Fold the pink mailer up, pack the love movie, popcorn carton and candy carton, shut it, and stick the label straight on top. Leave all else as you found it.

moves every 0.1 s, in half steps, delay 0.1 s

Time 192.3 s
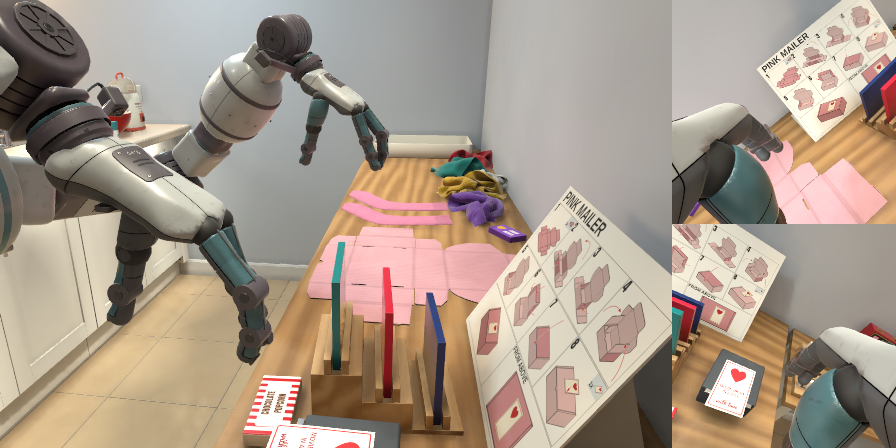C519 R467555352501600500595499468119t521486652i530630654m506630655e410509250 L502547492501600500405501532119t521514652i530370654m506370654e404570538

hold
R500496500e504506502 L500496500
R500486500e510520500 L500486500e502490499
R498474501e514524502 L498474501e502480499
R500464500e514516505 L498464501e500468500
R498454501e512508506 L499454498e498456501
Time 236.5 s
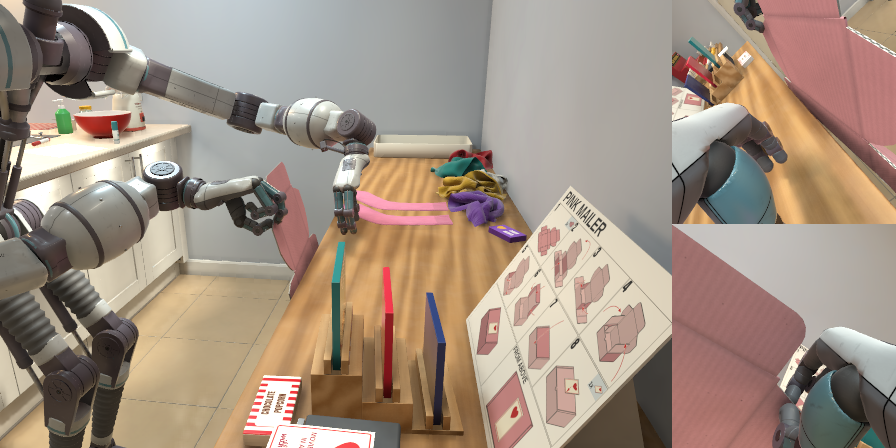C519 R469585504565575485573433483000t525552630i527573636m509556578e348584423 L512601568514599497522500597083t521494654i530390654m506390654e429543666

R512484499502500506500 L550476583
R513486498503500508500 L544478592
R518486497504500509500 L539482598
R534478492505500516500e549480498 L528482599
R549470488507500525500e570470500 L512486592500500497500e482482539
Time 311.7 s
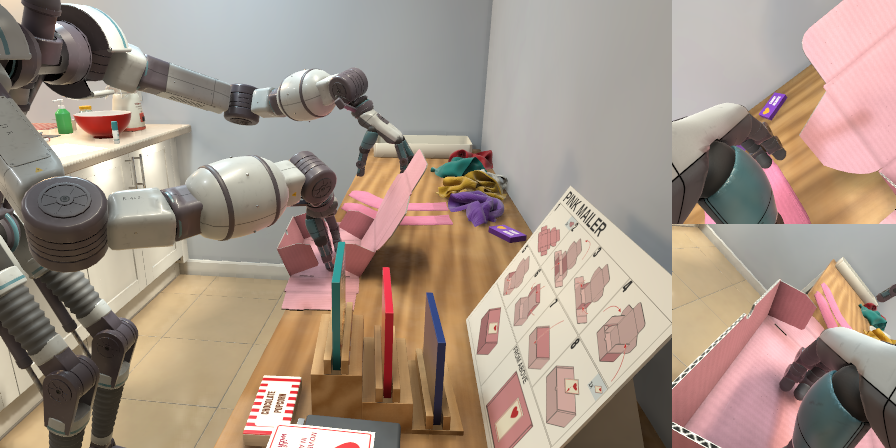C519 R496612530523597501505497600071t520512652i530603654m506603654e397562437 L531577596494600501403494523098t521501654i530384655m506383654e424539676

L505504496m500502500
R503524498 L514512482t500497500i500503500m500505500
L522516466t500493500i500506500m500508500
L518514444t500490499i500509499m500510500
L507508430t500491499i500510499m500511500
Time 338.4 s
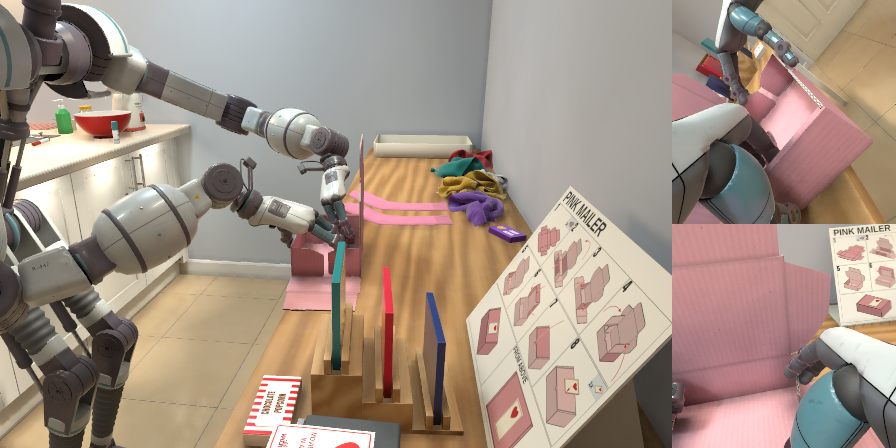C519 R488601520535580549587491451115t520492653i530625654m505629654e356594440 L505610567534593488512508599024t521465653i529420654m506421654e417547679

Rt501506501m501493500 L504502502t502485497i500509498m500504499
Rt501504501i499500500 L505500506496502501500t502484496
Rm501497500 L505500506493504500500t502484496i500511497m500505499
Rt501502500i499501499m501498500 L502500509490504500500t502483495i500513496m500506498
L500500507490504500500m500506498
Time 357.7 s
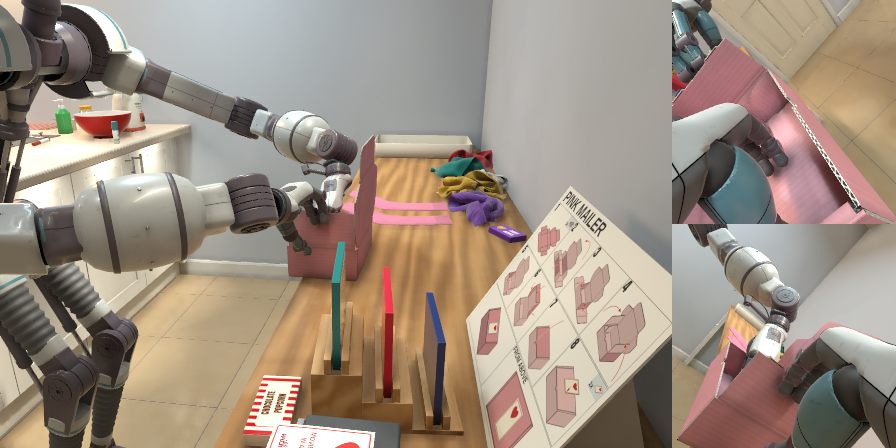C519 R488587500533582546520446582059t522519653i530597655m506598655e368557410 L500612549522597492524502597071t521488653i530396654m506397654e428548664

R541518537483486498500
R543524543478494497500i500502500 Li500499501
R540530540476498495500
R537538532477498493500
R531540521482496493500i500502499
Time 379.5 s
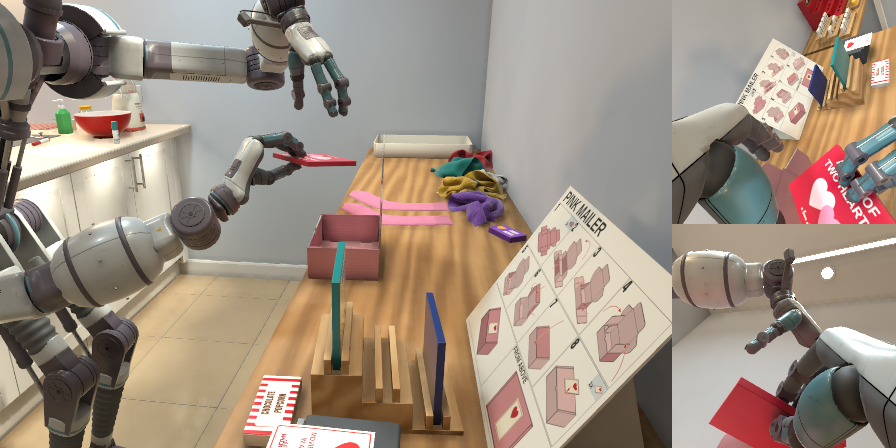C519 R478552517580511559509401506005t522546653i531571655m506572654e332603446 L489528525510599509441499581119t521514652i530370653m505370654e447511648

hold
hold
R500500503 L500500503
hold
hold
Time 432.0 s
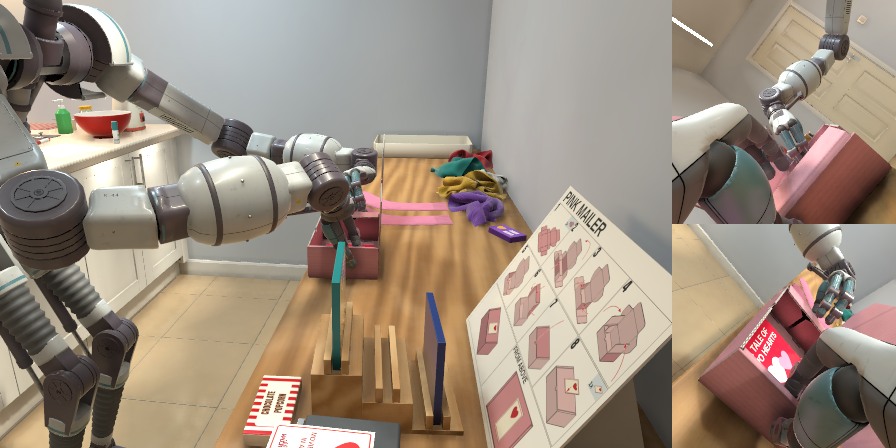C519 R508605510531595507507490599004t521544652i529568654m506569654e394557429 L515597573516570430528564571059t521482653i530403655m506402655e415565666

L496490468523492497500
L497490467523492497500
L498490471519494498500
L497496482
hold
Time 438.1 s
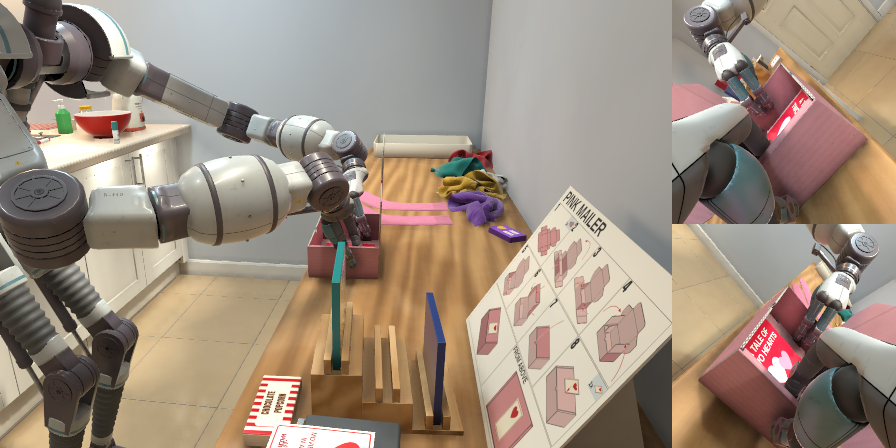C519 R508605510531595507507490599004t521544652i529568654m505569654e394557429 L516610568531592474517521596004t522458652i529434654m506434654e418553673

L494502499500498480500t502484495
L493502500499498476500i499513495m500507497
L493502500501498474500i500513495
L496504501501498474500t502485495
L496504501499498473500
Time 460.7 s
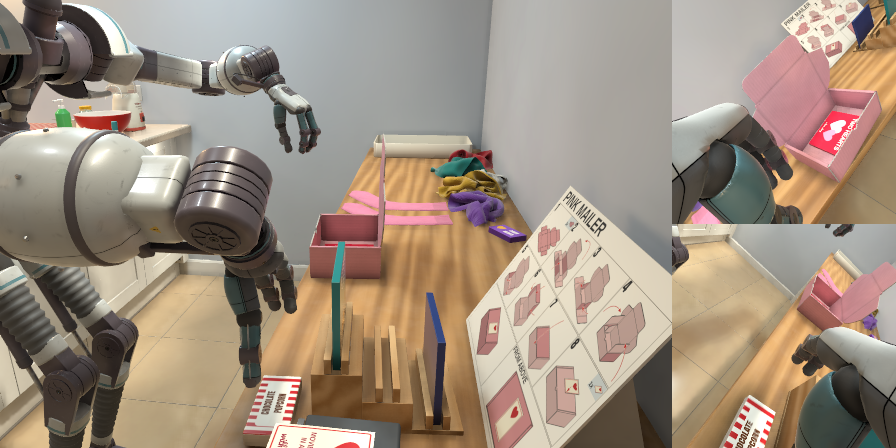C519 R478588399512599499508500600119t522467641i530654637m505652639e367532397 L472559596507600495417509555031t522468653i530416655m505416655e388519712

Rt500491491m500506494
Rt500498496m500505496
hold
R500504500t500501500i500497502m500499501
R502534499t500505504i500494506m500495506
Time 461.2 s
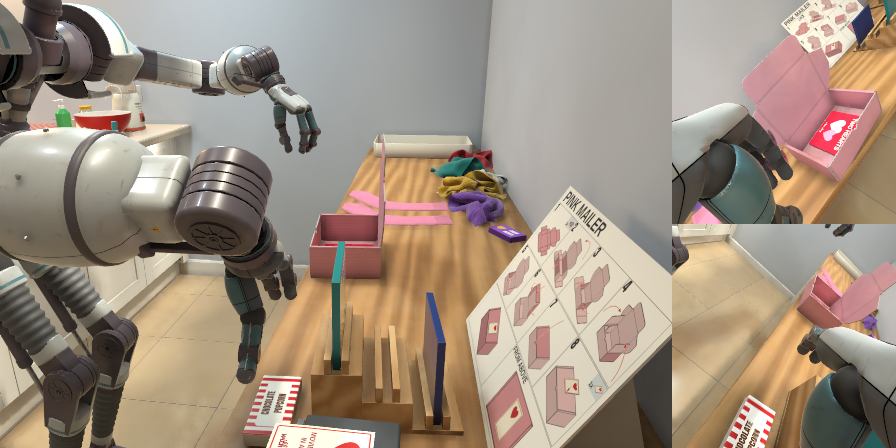C519 R478588399512599499508500600119t521456630i530660631m506660631e367532398 L472559596507600495417509555031t522468653i530416655m505416655e388519712

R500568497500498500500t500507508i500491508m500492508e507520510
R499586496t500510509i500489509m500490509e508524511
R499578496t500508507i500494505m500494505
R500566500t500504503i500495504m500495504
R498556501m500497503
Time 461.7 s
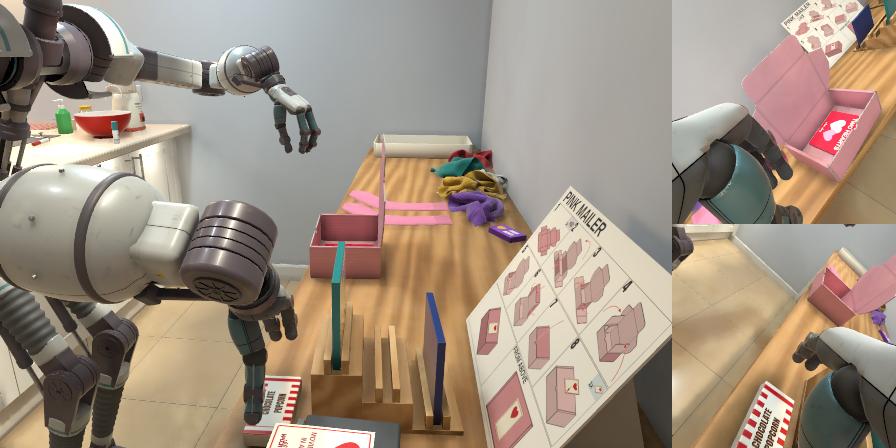C519 R478605398512599500507500600119t521467640i530648641m506649642e369538401 L472559596507600495417509555031t522468653i530416655m505416655e388519712

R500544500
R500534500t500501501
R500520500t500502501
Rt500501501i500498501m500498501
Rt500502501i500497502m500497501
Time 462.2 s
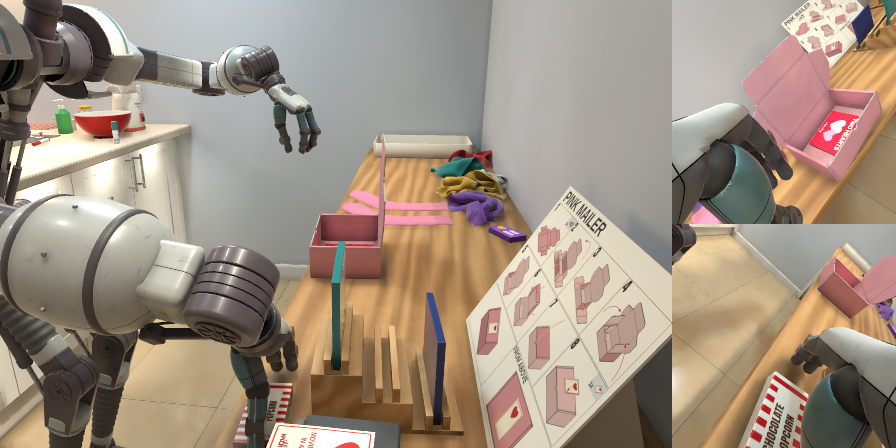C519 R478614398512599499507500600119t521468641i530646643m506647645e370541402 L472559596507600495417509555031t522468653i530416655m505416655e388519712

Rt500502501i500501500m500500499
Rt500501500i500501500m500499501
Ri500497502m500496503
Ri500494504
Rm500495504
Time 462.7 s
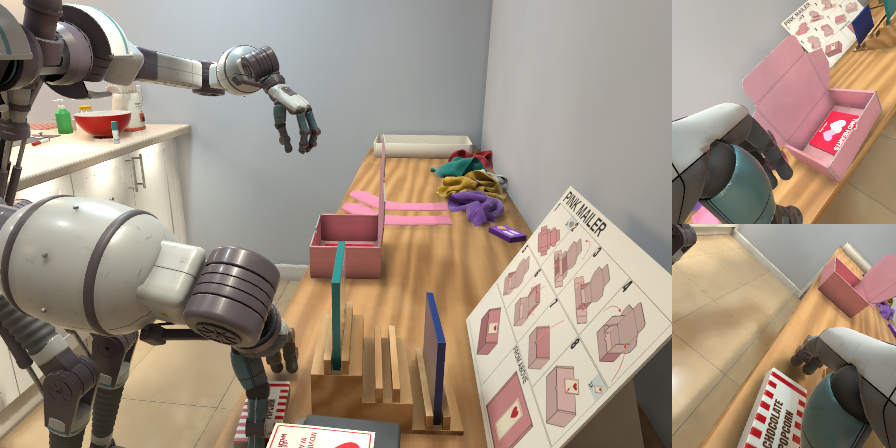C519 R478614398512599499507500600119t521469642i529643645m506642647e370541402 L472559596507600495417509555031t522468653i530416655m505416655e388519712

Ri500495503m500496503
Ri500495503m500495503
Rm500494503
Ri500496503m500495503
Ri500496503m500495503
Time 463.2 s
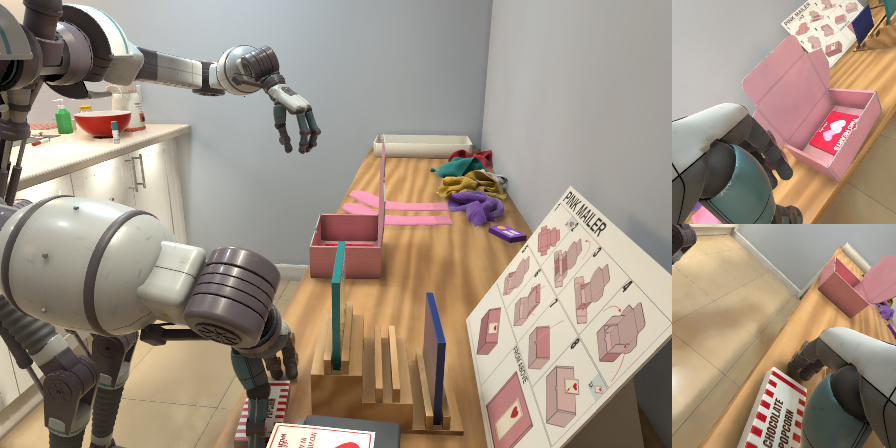C519 R478614398512599499507500600119t521469642i529636650m506636652e370542402 L472559596507600495417509555031t522468653i530416655m505416655e388519712

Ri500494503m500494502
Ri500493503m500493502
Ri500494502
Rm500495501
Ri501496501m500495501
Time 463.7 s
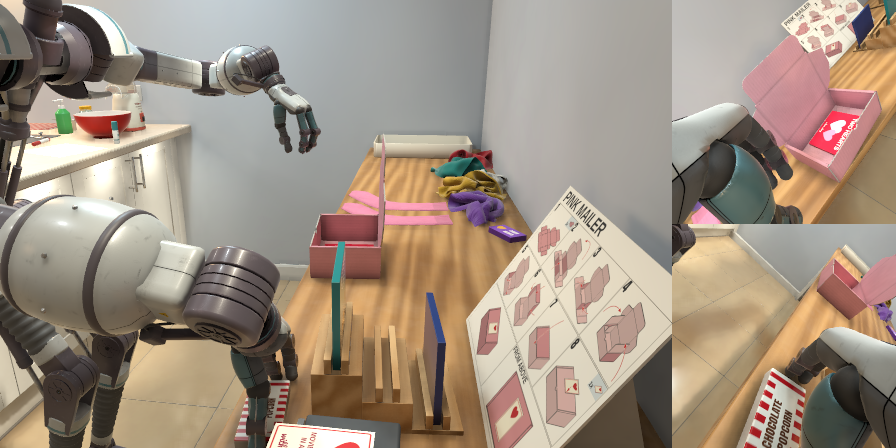C519 R478613398512599500507499600119t521469642i529627654m506631654e370542402 L472559596507600495417509555031t522468653i530416655m505416655e388519712

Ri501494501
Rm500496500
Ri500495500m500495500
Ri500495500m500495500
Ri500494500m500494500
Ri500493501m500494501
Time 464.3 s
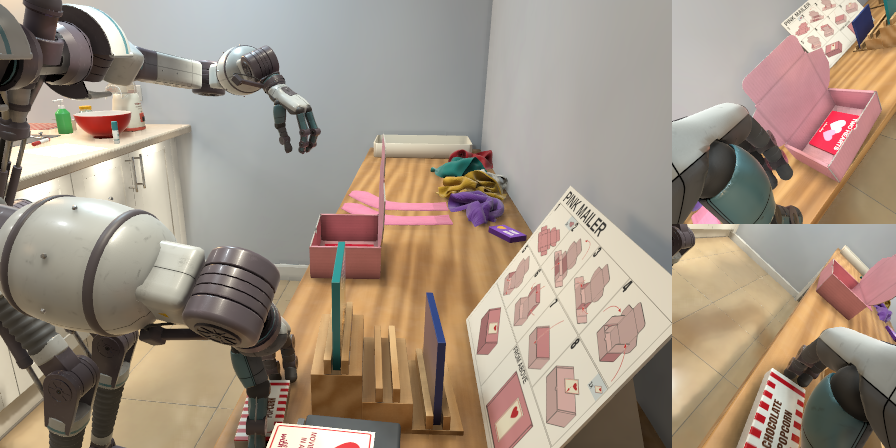C519 R478613398512599500507499600119t521469641i530624654m506625654e370542402 L472559596507600495417509555031t522468653i530416655m505416655e388519712

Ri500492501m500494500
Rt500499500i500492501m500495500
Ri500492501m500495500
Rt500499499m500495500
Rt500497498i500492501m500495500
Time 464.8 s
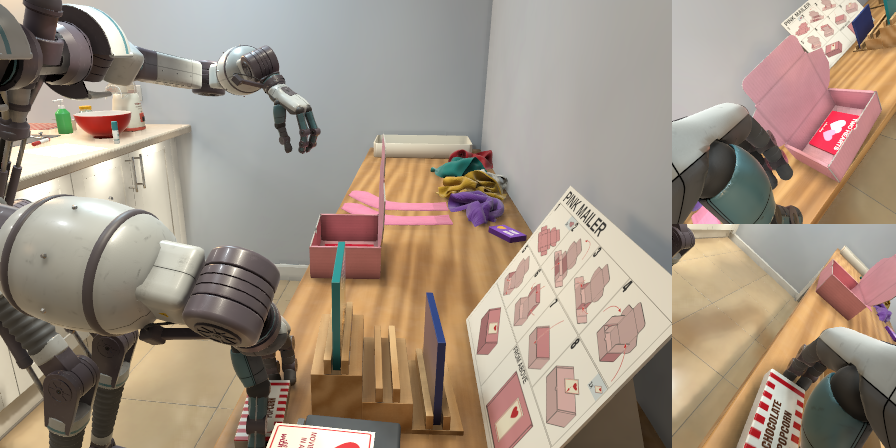C519 R478613399512599501507499600119t521467641i530620654m506616654e370542403 L472559596507600495417509555031t522468653i530416655m505416655e388519712

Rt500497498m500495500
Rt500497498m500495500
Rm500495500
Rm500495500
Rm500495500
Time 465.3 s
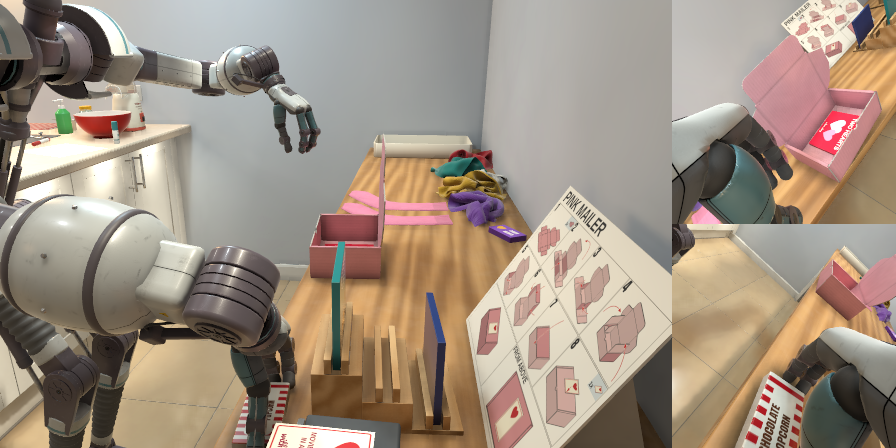C519 R478613399512599501507498600119t521464638i529618654m506609654e371542403 L472559596507600495417509555031t522468653i530416655m505416655e388519712

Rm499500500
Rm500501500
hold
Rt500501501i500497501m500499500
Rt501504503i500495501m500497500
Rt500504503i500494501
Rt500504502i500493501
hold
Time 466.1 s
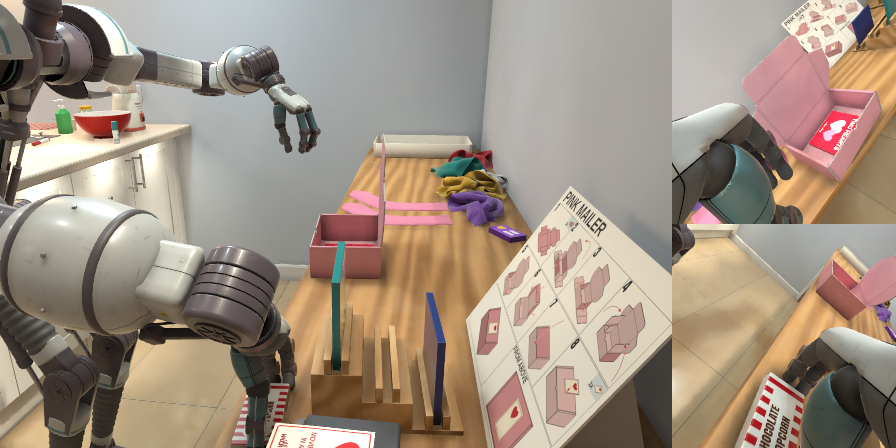C519 R478613399512599501507499600119t521465639i529618654m506607655e370541402 L472558596507600495417509555031t522468653i530416655m505416655e388519712

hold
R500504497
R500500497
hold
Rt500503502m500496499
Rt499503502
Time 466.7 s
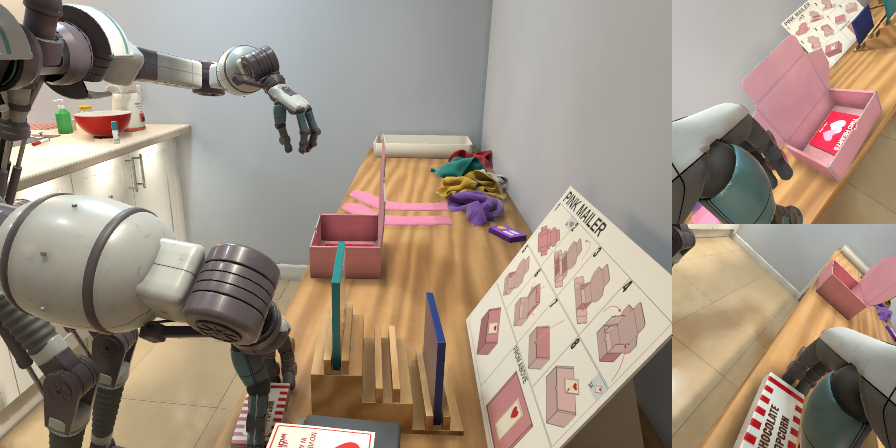C519 R478613398512599500507499600119t521466640i529614655m506607654e370541402 L472558596507600495417509555031t522468653i530416655m505416655e388519712

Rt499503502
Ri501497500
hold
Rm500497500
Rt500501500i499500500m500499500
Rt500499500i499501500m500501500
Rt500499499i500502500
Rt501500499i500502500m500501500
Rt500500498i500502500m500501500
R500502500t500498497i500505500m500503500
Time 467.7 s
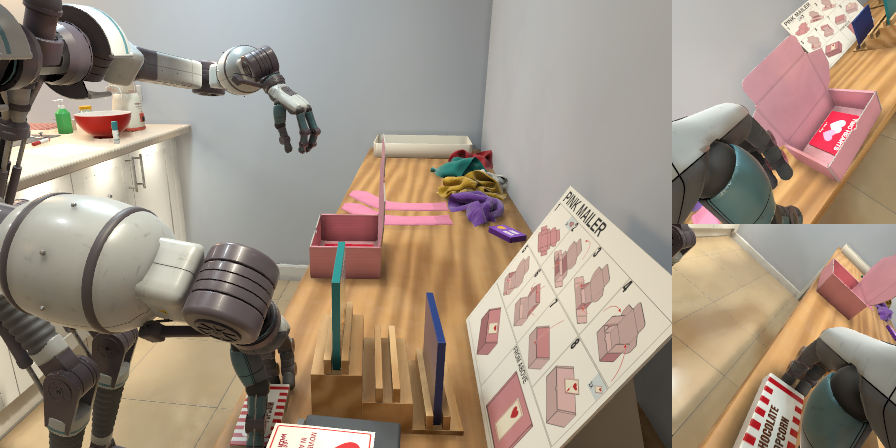C519 R478613398512599500507500600119t521465639i529614655m505608654e370541402 L472558596507600495417509555031t522468653i530416655m505416655e388519712

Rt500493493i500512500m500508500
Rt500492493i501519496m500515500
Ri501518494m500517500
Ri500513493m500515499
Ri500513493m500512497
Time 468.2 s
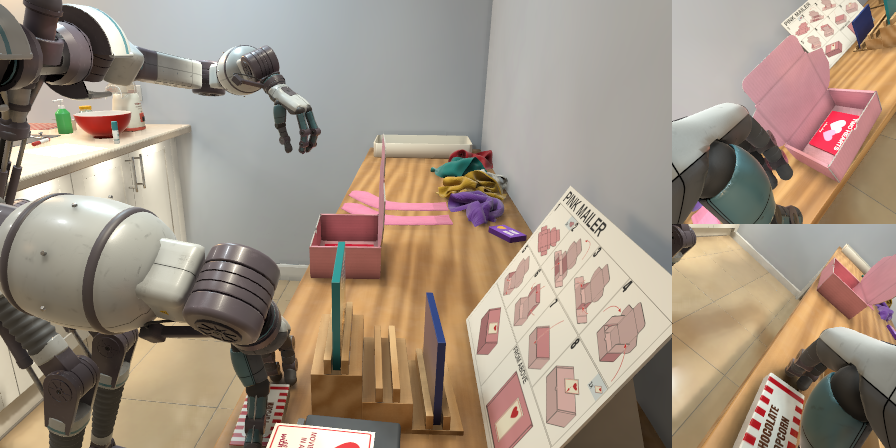C519 R478613398512599499507500600119t521457631i530632652m505626655e370541402 L472558596507600495417509555031t522468653i530416655m505416655e388519712

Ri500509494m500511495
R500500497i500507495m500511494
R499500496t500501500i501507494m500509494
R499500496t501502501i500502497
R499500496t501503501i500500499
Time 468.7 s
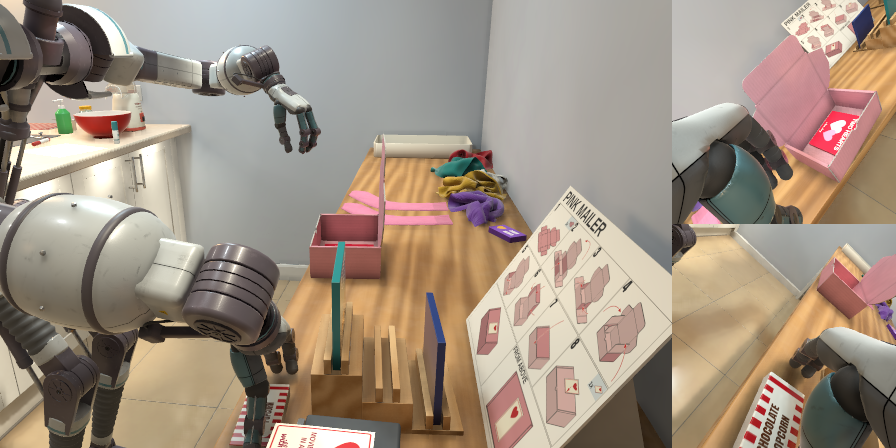C519 R478613398512599499507500600119t521457631i530645645m505643647e370541402 L472559596507600495417509555031t522468653i530416655m505416655e388519712

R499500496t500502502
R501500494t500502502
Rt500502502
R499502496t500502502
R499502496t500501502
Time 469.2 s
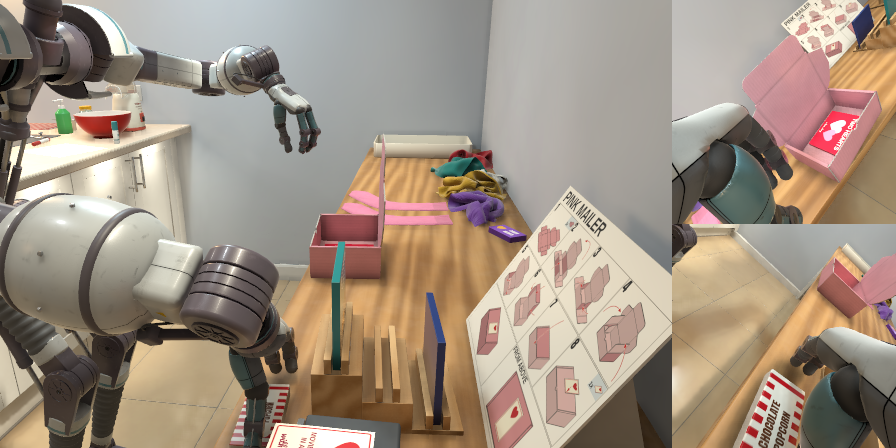C519 R478613396512599499507500600119t521461634i530644645m505644646e371541402 L472559596507600495417509555031t522468653i530416655m505416655e388519712

R498500494t500502504
R498500494
R495500494t500503503
R494502495500498500500t500503502
R494500495t500503501
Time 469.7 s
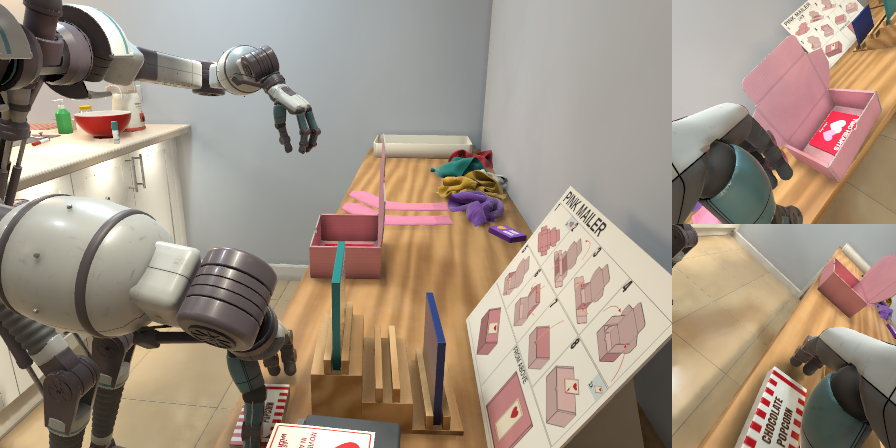C519 R477613395512599499507500600119t521465639i530644645m505644646e370541402 L472559596507600495417509555031t522468653i530416655m505416655e388519712

R494500495t500503501
R492500493502498499500t500502501
R491502494t500501500
R492502493t500502501
Rt500503502
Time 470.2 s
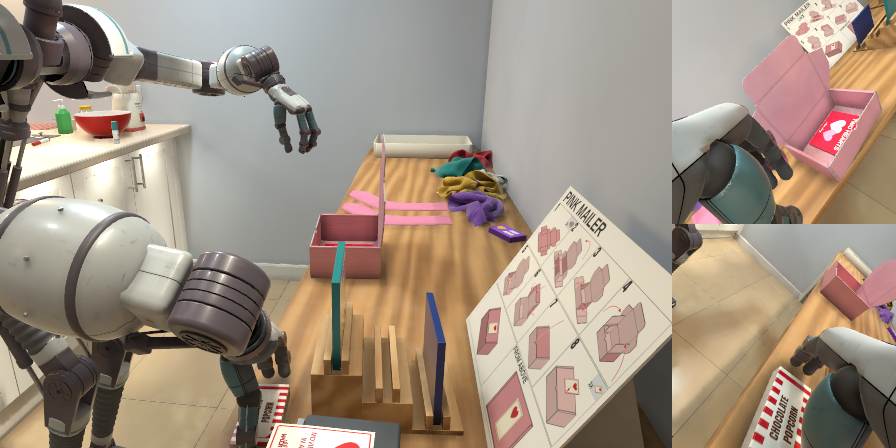C519 R475613394513599500506499600119t522470642i530644645m505644646e369541401 L472559596507600495417509555031t522468653i530416655m505416655e388519712

Rt501501501
Rt500501501
hold
Rt500501501i500499501m501498501
Rt500505503i500495504m501495504
R500498500t500508505i500492506m500492506
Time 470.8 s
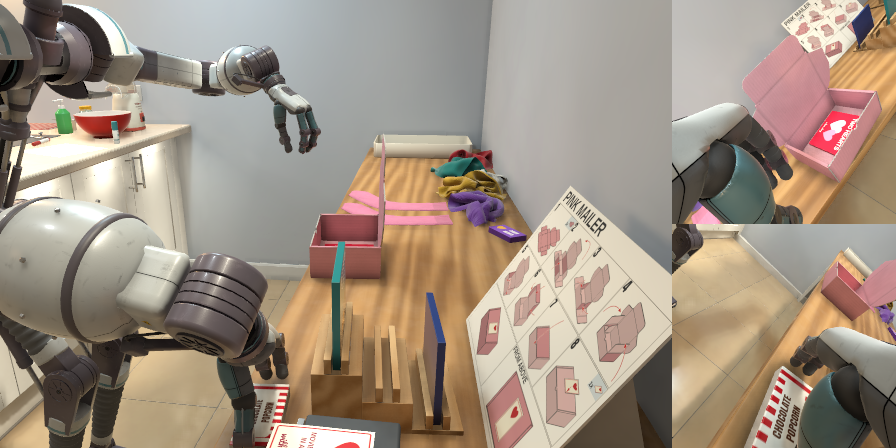C519 R475613393513599500506499600119t522473644i530642646m506642647e369541401 L472559596507600495417509555031t522468653i530416655m505416655e388519712

Rt500510506i500490506m500490506
Rt500508505i500489506m500489505
Rm500494503
Rt500503501i500495502m500496501
Rt500505501i500499500m500501499
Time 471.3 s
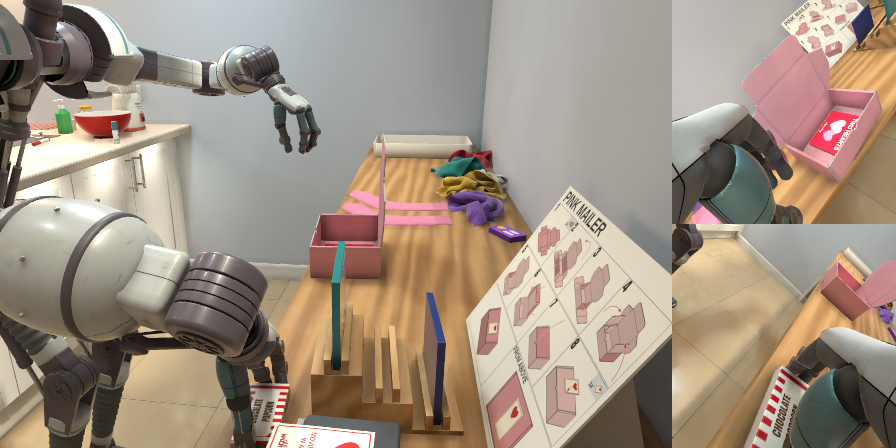C519 R475613393513599500506499600119t521483651i530631653m506630654e369541401 L472559596507600495417509555031t522468653i530416655m505416655e388519712

Rt500508503i500497501m500500499
Rt500510503i500495501m500499500
Ri500494502
hold
hold
Rt501507502
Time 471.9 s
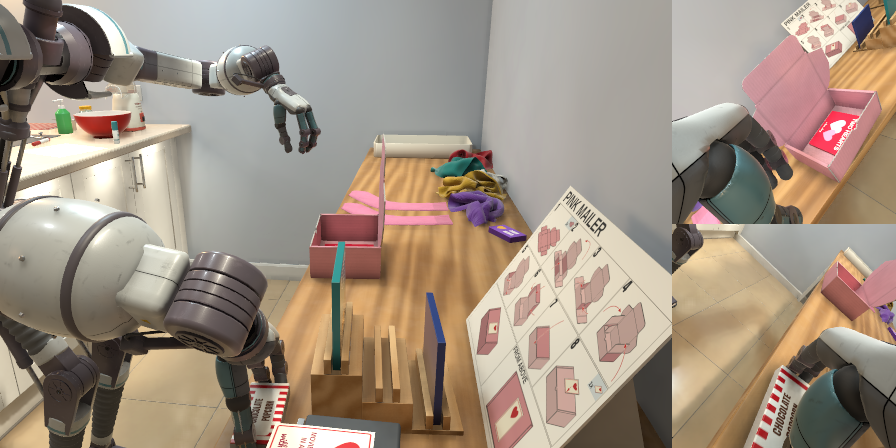C519 R475613393513599500506499600119t521486652i530631653m506630654e369541401 L472559596507600495417509555031t522468653i530416655m505416655e388519712

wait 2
R500488500
R500472500
R500452500e495476486
R500446500
R500462500
R500486500501500502500
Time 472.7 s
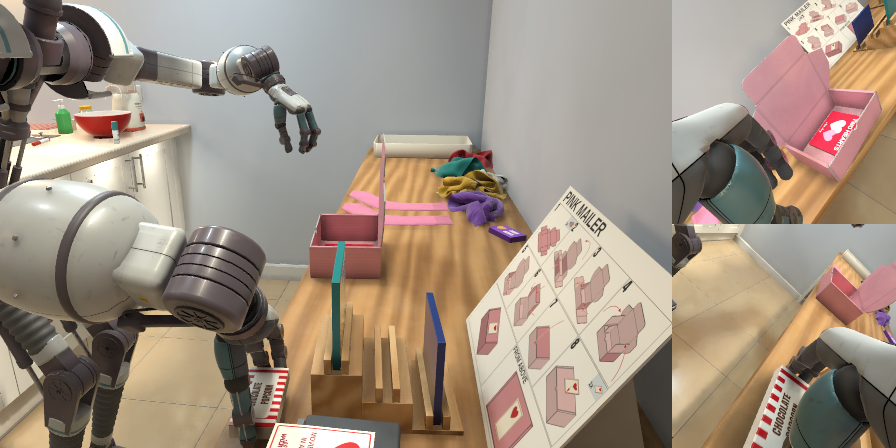C519 R475603393513599500506499600119t521486652i530631653m506630654e367536399 L472558596507600495417509555031t522468653i530416655m505416655e388519712

R501500502
hold
R500494503
R499456506
R502416513
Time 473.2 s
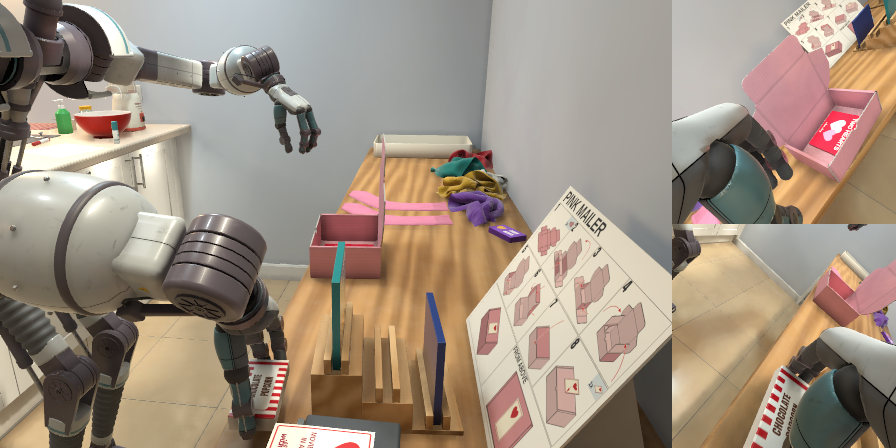C519 R475602394512599500505499600119t522486652i530631653m506630654e367536399 L472559596507600495417509555031t522468653i530416655m505416655e388519712

R508402537
R513416563e494476489
R517430582e500480493
R519438588
R521452594
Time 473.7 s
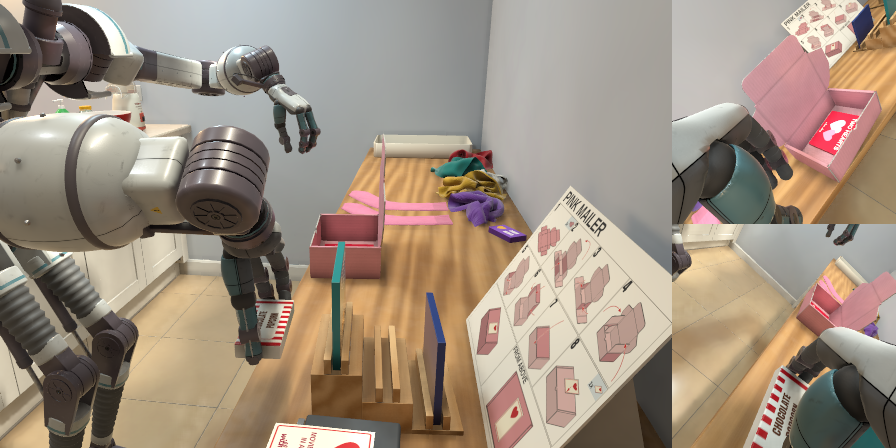C519 R478581407512599500506500600119t522486652i530631653m506630654e366530396 L472559596507600495417509555031t522468653i530416655m505416655e388519712

R520466600
R521484607t499506502i500494502
R522494609e520510513
R522500609e524510515
R522500609502500499500e528512517
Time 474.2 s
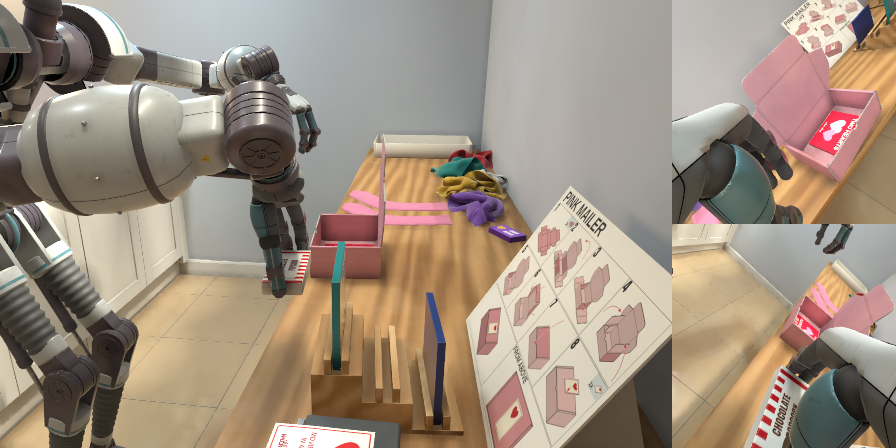C519 R483575434512599499506500600119t521485652i530630653m506629654e371532399 L472559596507600495417509555031t522468653i530416655m505416655e388519712

R522500609e531516521
R522500609e535514523
R522498609
R522500609
R522500609
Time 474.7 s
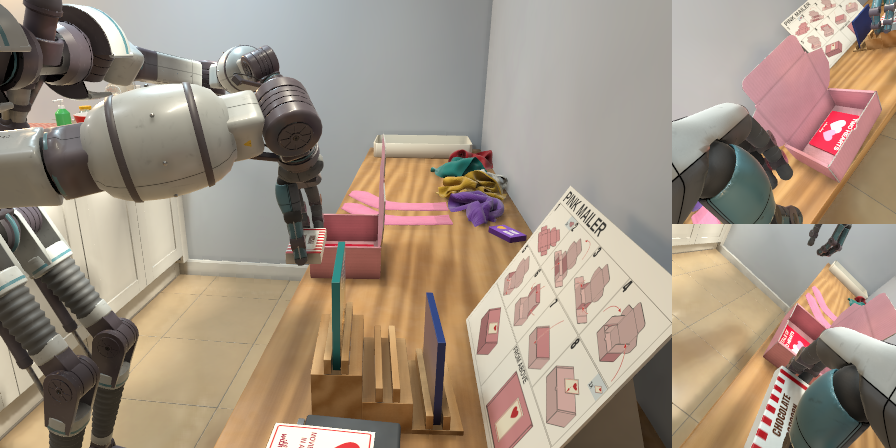C519 R488575462512599499506500600119t521485651i530630653m506629654e381536406 L472559596507600495417509555031t522468653i530416655m505416655e388520712

R522500609t501507502i499494502
R521500607e545510536
R521500607502502499500e547506539
R522500609e548508544
R522500609e549510548
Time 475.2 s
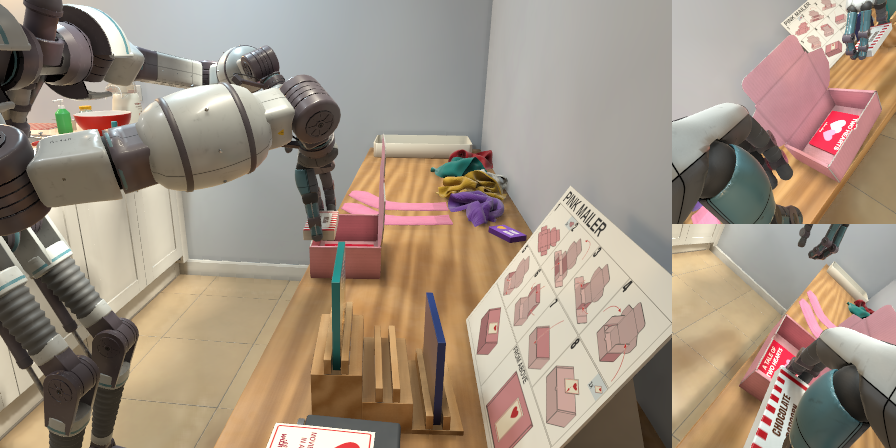C519 R494575490512599500507500600119t521486652i530631653m506629654e393539416 L472558596507600495417509555031t522468653i530416655m505416655e388519712

R522500609
R522500609
R522502609
R521504607
R521508607e549502561
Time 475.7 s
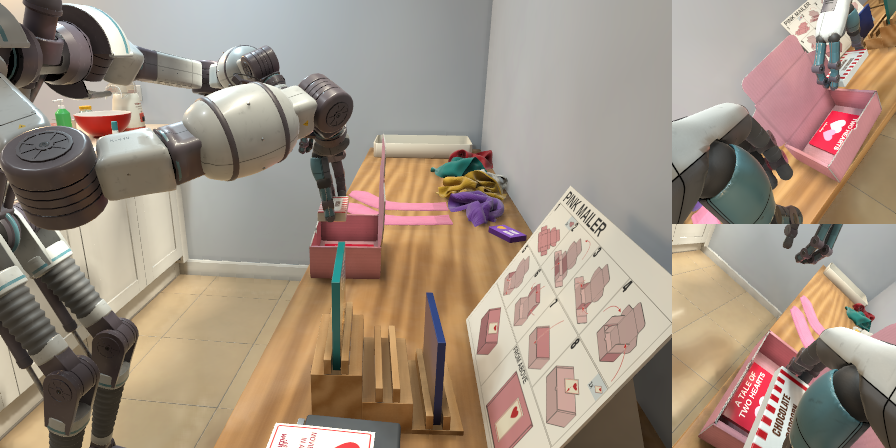C519 R500575518512599500507499600119t521486652i530631653m506629654e406541432 L472559596507600495417509555031t522468653i530416655m505416655e388519712

R521512604499500498500
R526526583
R528540557
R521532527
hold
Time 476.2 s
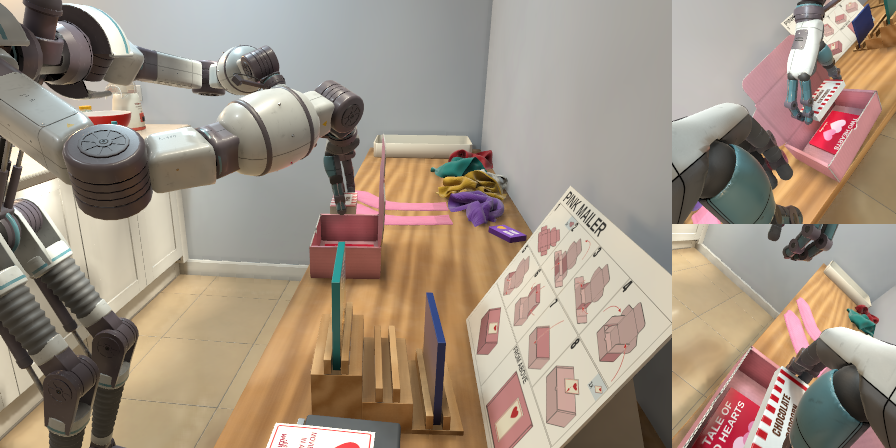C519 R506582539512599499507500600119t521486652i530631653m506629654e415544445 L472559597507600495417509555031t522468653i530416655m505416655e388519712

R500500497
hold
hold
hold
R500526503
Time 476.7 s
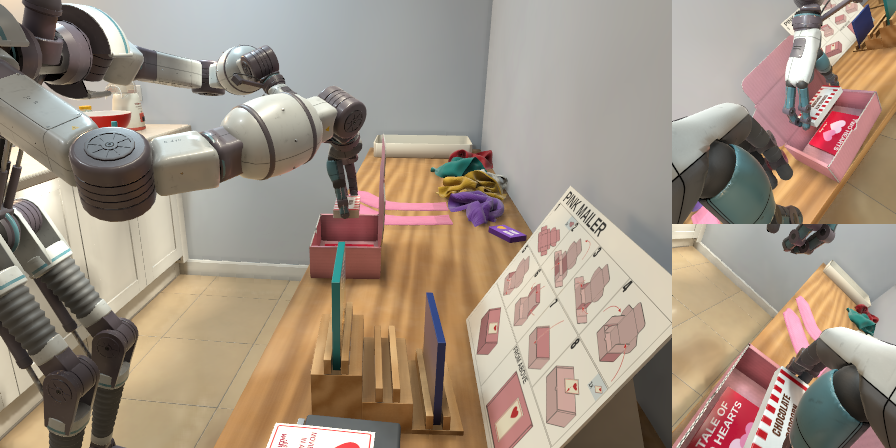C519 R506582539513599499507500600119t521486652i530631653m506629654e415544445 L472558596507600495417509555031t522468653i530416655m505416655e388519712

R498550504501500502500
R497566502
R501558502
R500560503e492520506
R498558501
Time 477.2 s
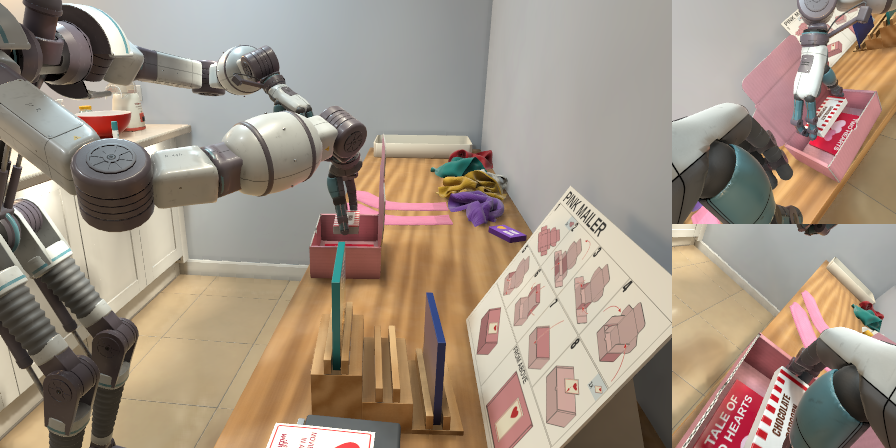C519 R506595540512599500507499600119t521486652i530631653m506629654e412550447 L472559596507600495417509555031t522468653i530416655m505416655e388519712

R500556500
R500554500
R500544500
R500528500
R499516498
